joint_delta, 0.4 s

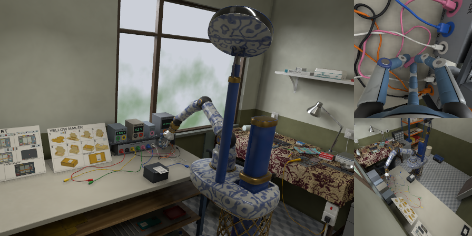R joints 18 59 17 76 8 31 3, 694 -14 52, 31 26 -92, 91 -38 20, 12, tips 0 -15 147, 11 6 145, -11 8 147. Torso joints 528. Base. Camera -876 1141 818, 75 -61 -26, -61 -79 9

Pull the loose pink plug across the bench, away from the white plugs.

R501493503509499501497498t500501499i501501501m501498500 B500500500
